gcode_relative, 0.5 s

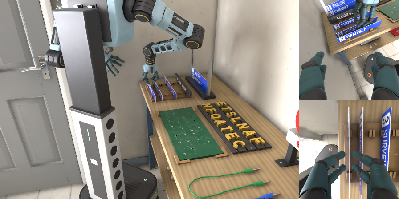R 339 -78 95, 20 16 -97, 65 -76 0, 16, tips 19 -16 131, 19 16 131, -19 16 131, -19 -16 131. L 311 145 158, 35 -63 -69, -93 -33 -17, 112, tips 19 66 131, 19 -66 131, -19 -66 131, -19 66 131. Base. Camera -860 -815 675, 76 47 -45, 51 -86 -5

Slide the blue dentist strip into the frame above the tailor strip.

T1 G91 G1 X0.3 Y0.2 Z-13.1 A0.0 B0.0 C0.0 S16.1
